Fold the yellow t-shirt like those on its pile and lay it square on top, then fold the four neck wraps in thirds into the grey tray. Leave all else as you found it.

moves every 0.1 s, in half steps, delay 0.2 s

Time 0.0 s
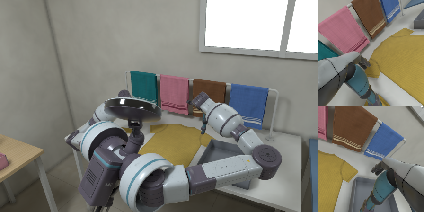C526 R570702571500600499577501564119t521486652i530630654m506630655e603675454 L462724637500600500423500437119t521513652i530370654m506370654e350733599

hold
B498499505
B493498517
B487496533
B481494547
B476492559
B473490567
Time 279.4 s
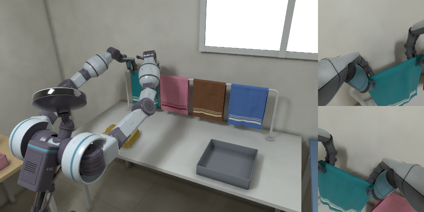C526 R481663721489596525546483587016t522538654i530574655m506574656e469672585 L442663742526596506454518413015t521460654i530423655m505425656e335657645

hold
hold
hold
hold
hold
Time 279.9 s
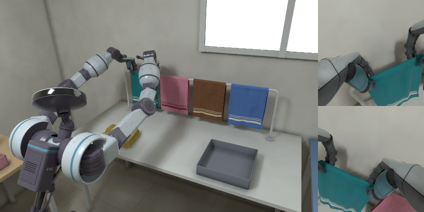C526 R481663721489596525546483587016t522538654i530574655m506575656e469672585 L442663742526596506454518413015t521460654i530423655m505425656e335657645

hold
hold
hold
hold
hold
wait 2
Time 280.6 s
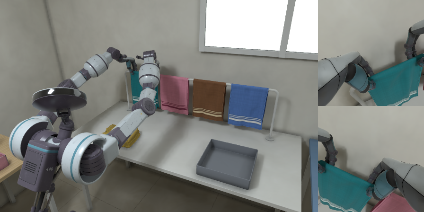C526 R481663721489596525546483587016t521538654i530574655m506575656e469672585 L442663742526596506454518413015t521460654i530423655m505425656e335657645

hold
R500500500 L500502500
R500496500 L500498500
R500494500 L500496500
R500494500 L500494500
R500492498
R500492498 L500492498
R500492498 L500490498
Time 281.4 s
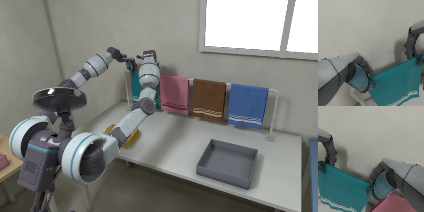C526 R481663721489596525546483587016t521537654i530573655m506574655e468671585 L442663742526596505454518413015t521460654i530424655m505425656e335657645

R500494500 L500490500
R500496500 L500494500
R500498500t500505499 L500496500
R500498502 L500498502
R500496502m500496499 L500498502
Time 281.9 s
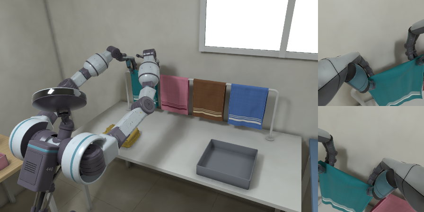C526 R481660721489596525546483587010t521541653i530570654m506573655e468669585 L442660742526596506454518413013t521460654i530427654m505425656e336656644

R502496500 L500498502
R502496500t500503499i500499500 L500498502
R502496502 L502498502
R500494502 L502496502
R500494500 L502496500
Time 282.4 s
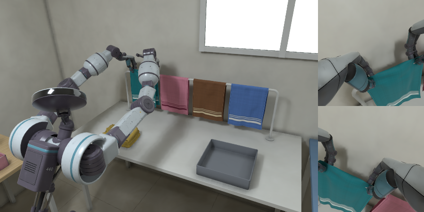C526 R481659721489596525546483587005t522544653i530569654m506570655e468668585 L442659742526596506454518413007t522455653i530429654m505428655e337655644

R500494500 L500494500t500497499
R500496500 L500494500
R500494500 L500494500
R500494500 L502494500
R500494500i500499500m500499500 L500494500
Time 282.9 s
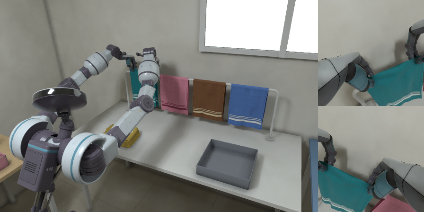C526 R482658721489596525546483587003t522545652i530568654m506570654e467667585 L442658742526596505454518413003t522452652i530429654m506429654e337654644

L500496500
Rt500500501i500499501m500497500
Rt500502501i500497501m500495500
Rt500503501i500496500m500496500 Lt500501501i500501501m500502500
Rt500504500 Lt500499501i500503501m500504500
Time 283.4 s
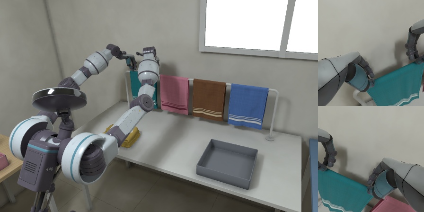C526 R482657721489596525546483587003t522545652i530568654m506569654e467665585 L442657742526596506454518413002t522452652i530429654m506429654e338654644

Rt500505500 Lt500498501i500504501m500504501
Rt500503499i500498499m500499499 Lt500496500i500506499m500504500
Rt500503499i499497499 Lt500498499i500503499m500501500
Lt500496499i500504499m500501499
Lm500501499
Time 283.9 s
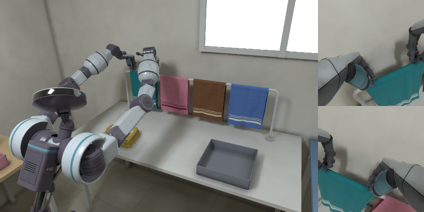C526 R482657721489596525546483587000t522549653i530565655m506564654e467665585 L442657742526596506454518413000t522450653i530433655m506433655e338654644

hold
Lm500501500
hold
Rt500499500i500501500m500503501 Lt500501500i500499500m500497501
Rt500491500i500508500m500512501 Lt500510500i500492500m500488501
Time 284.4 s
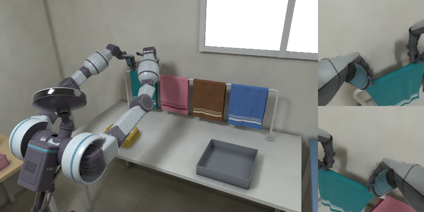C526 R482657721489596525546483587000t521549653i529564655m506563654e467666585 L442657742526596506454518413000t522449653i530434655m506435654e338654644

Rt500484500i500519500m500515500 Lt500517500i500483500m500488499
Rt500483500m500518500 Lt500519500m500484500
Ri500514500m500513500 Li500488500m500488500
Lt500506500
hold
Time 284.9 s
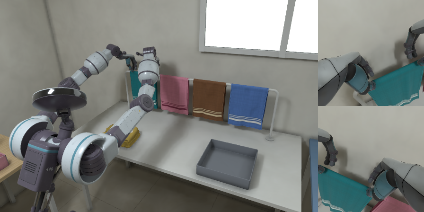C526 R482657721489596525546483587024t521535653i529580655m506579654e467666585 L442657742526596506454518413023t522464653i530420655m506422654e338654644

hold
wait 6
R500502500 L500502500
R500506500 L500504500
R500510500498500502500 L500510500498500502500
R500512500496500502500 L500514500496500502500
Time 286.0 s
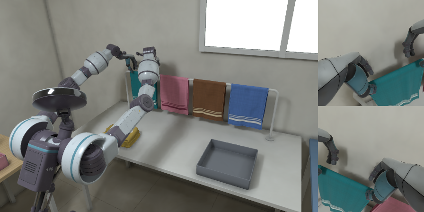C526 R481657721489596525546483587036t521530653i529586655m506587654e467666585 L442657742526596506454518413036t521470653i530414655m506414654e338654644

R500512500496500502500 L502514500496500502500
R500514500496500502500 L500514502496500502500
R498516500 L500514500496500502500
R500516500498500502500 L500514500
R500514500496500502500 L500514502498500502500
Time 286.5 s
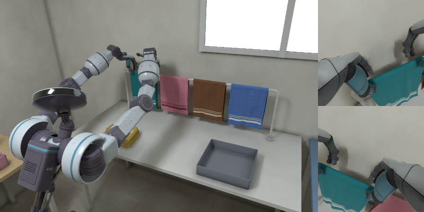C526 R481660721488597522546486588036t521530653i529586655m506587654e466666585 L442660742525597503454514413036t521470653i530414655m506414654e339655644

R500512500496500502500 L500516502496500502500
R498510500498500502500 L500512500496500502500
R500510500498500502500 L500510500
hold
hold
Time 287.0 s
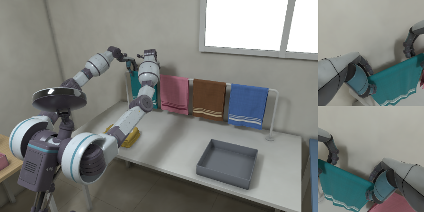C526 R481664721486597519546489588036t521530653i529586655m506587654e466667586 L442664742524597500453511412036t521470653i530414655m506414654e341656644

hold
R500500500
Rt500501500i500499500 Lt500498500i500502500
Rt500505500i500496500m500496500 Lt500495500i500505500m500504500
Ri500495500 Lt500494500i500506500
Rt500505500i500495500m500496500 Lt500495500i500506500m500504500
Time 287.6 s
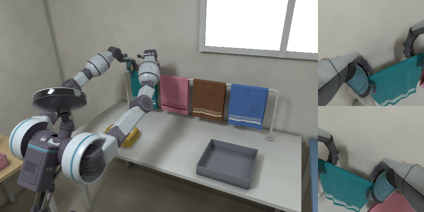C526 R481665721486597519546490588035t521530653i529586655m506586654e465667586 L442665742523597500453511412035t522469653i530415655m506414654e341656644

Rt500504500i500495500m500496500 Lt500496500i500506500m500504500
Rt500503500i500495500m500496500 Lt500496500i500506500m500504500
Rt500504500i500495500m500496500 Lt500496500i500506499m500504500
Rt500504500i500495500m500496500 Lt500496500i500507499m500504500
Rt500504500i500494500m500496500 Lt500496500i500507499m500504500
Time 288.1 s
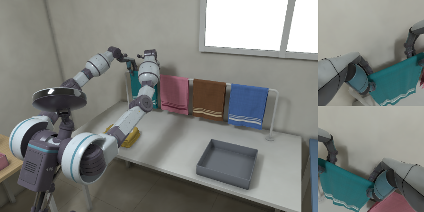C526 R481665721486597519546490588022t521537653i529578655m506580654e465667586 L442665742523597500453511412020t522462653i530424655m506420654e341656644

Rt500504500i500494499m500496500 Lt500495500i500502500m500504501
Rt500504500i500492499m500495500 Lt500494499i500501499m500504500
Rt500505500i500497499m500495500 Lt500494499m500505500
Rt500506500m500495500 Lt500494499m500506499
Rt500502499m500494499 Lm500505500
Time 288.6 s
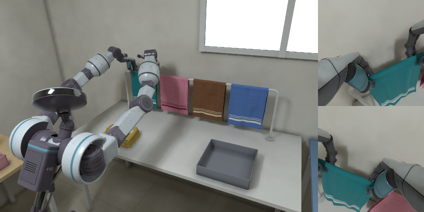C526 R481665721486597519547490588013t521541654i529575656m506574655e465667586 L442665742523597500453511412012t522458654i530425655m506426655e341656644

Rt500504499i500495499m500498499 Lt500499500m500506500
Rt501509498i500491498m501496498 Lm500507499
Rt501513497i500489497m501495498 Li500501500m500508499
Rt501514496i500489497m500495498 Lt500497499m501503498
Lt500492498i500504499m501504498
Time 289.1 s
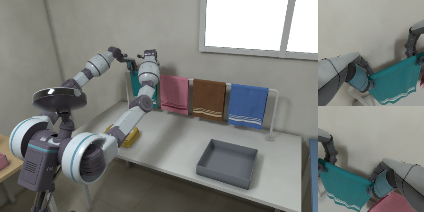C526 R481665721486597519546490588011t521542654i530575656m506573655e465667586 L442665742523597499453511412009t521458654i530425655m505432656e341656644

Lt501488497i500507498m501506497
Lt501486496i499508497m500507497
hold
hold
Li500507498
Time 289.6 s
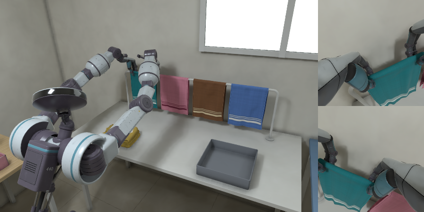C526 R481665721486597519547490588011t521542654i530575656m505573655e465667586 L442665742523597499453511412007t521456654i530427654m505432656e341656644

hold
hold
hold
hold
hold
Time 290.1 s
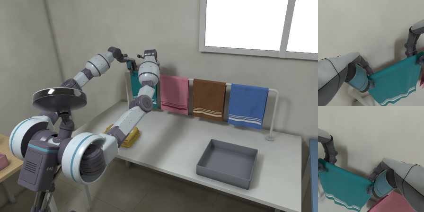C526 R481665721486597519547490588011t521542654i530575656m505573655e465667586 L442665742523597499453511412006t521456654i530427654m505432656e341656644

hold
hold
hold
R498498498 L498494498
L496492498
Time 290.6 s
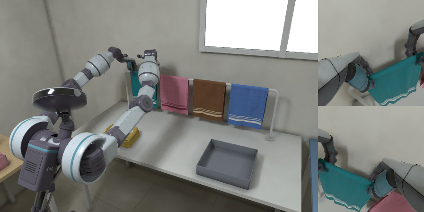C526 R481665721486597519547490588011t521542654i530575656m505573655e465667586 L442665742523597499453511412006t521456654i530427654m505432656e341656644

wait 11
R496496498
L498490498
R498494498
L496488498
R496492496
R496490496 L496486498
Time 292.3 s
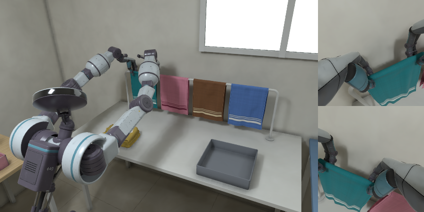C526 R481665721486597518547490588011t521542654i530574656m505573655e465667586 L442665742523597499453511412007t521457654i530427654m505432656e341656644

Ri499489496
R496488496 L496484496
L496482496
R498486496
Rm501495498 L496480496
R496484494t502515496
R496484494 L496480496
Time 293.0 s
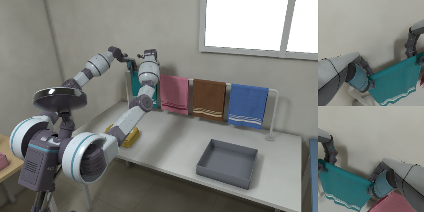C526 R481665721486597518546490588011t521541654i529574655m505573655e465666586 L442665742523597499453510412007t521457654i530427654m505432656e341656644

L496480496
R496482494 L496478494
hold
R496482492 L496478494500500500500
R498484492m500494497
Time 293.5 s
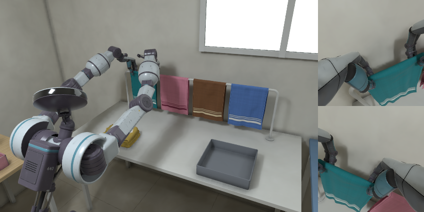C526 R481664721486597518547490588013t520540654i529574655m506573655e465666586 L442664743523597499453510412009t521459654i530427654m505432656e341655643

R498484492 L496478494
R498484494
hold
hold
hold
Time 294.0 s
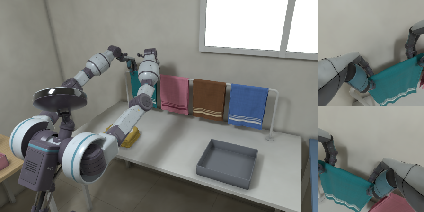C526 R481663721486597518546490588015t520538655i529574655m505574656e464665586 L442663743523597499453510412012t520461655i530427655m505430657e342655643

R498498494
Rt502515496i500492498m501493497
Rt501511497i500494498
hold
Ri500494498
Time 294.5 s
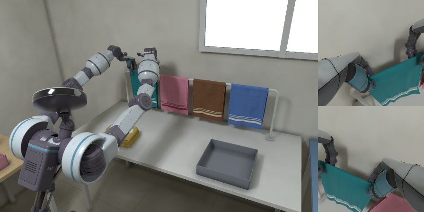C526 R481661721486597519546490588013t521540654i529572655m505576656e464664586 L442663742523597499453510412014t520461655i530426655m504428658e342654643

hold
hold
hold
Rt501511497
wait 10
R498500496 L498488496
hold
R498500496 L498486496
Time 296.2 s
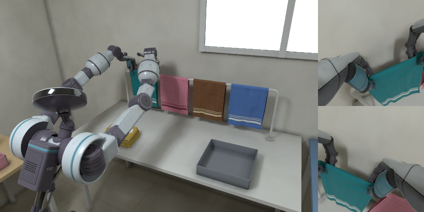C526 R481661721486597519546490588013t521540654i530573655m506576656e464664586 L442663742523597499453510412014t521461655i530425655m504428658e342654643

R498500496t501512497i500493498
Rt501511497 L498492496m502513494
R500504498t500506499i500496499 L498498498
Rt500504499 L498504500t501492498i500501500m502513495
Rt500504499i500496499
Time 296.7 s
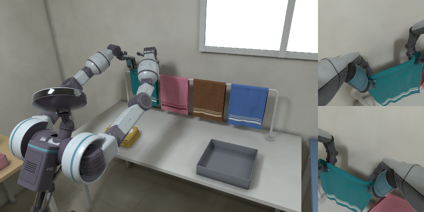C526 R481660721486597519546489588004t522547653i530569654m506575656e464663586 L442660742524597499453511412011t521458654i530429654m504425659e343653642

R500506500t500505498m500494498 L498510500
Lm500509496
R500504500t500506498i500496498 L498510500
Rt501506498i500495498 L498508500
R500504498t501507498m500495498
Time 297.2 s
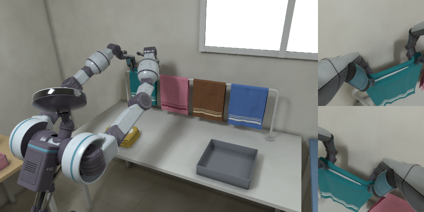C526 R481660721486597519546489588001t522550652i530568654m506573655e464662586 L442659742524597500453511412001t522450652i530430654m506429657e343652642

L498508500
R500504500
R500502500 L498506498
L498506498
R500502498 L498506498t500498499
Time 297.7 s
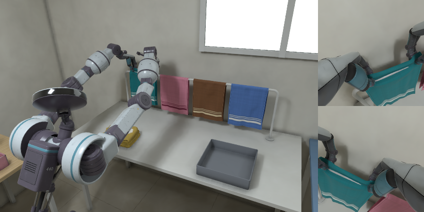C526 R481659721486597519546489588000t522550652i530568654m506571654e463662586 L442658742524597500453511412000t522450652i530430654m506430656e344652642

R500500498 Lt500497499
L498506500t500496499i500502499m500507497
Lt500495499i500503499m500508497
R500498500 L500506498t500494498
Li500504499m501507497
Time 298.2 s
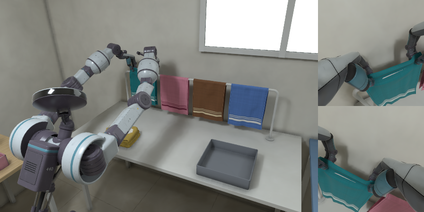C526 R481659720486597519546490588000t522550652i530568654m506571654e463661586 L442658742524597500453511412000t522449652i530430654m505432656e344652642

L498506500
R500498498 L498506500t500499500i500501500m501505498
R500496498
Rm500497499 L500506498
R498496500 L500504500i500502499m500505498
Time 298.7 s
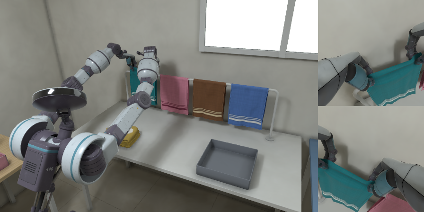C526 R481659721486597519546490588000t522550652i530568654m506570654e463661586 L442657742524597500453511412000t522449652i530430654m506433655e344651642

L500504500t500498499
R500496500t501506498
L498504500
L498502500
R500498500
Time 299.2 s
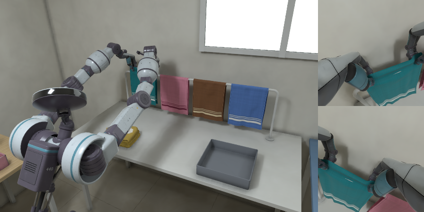C526 R481658720486597519546490588000t522550652i530568654m506569654e462660586 L442657742523597499453511412000t522449652i530430654m505435655e345651641

R500496500 L500502500
Lt500496499i500503499
R500498500 L500500500t500495498m501504498
R500498500 Lt500498500i500501500m500503499
L500498500t500499500m500502499
